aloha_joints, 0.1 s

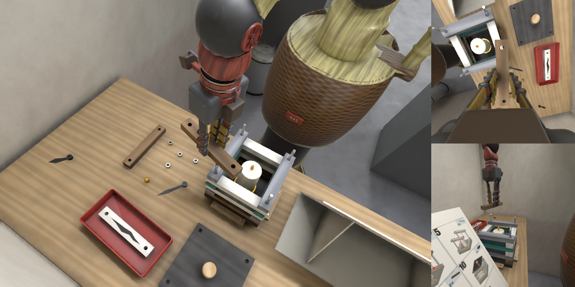R joints 9 9 34 94 -1 43 -89, 559 -91 244, 0 -1 -100, 98 -17 0, 27. Torso joints 361. Base. Camera 813 66 695, -48 -27 -83, -60 80 8
[0.164, 0.165, 0.585, 1.642, -0.021, 0.745, -1.546, 0.21, 0.361, 0.000, 0.000, 0.000]

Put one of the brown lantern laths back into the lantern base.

[0.058, 0.151, 0.590, 1.661, -0.012, 0.741, -1.656, 0.00, 0.361, 0.000, 0.000, 0.000]
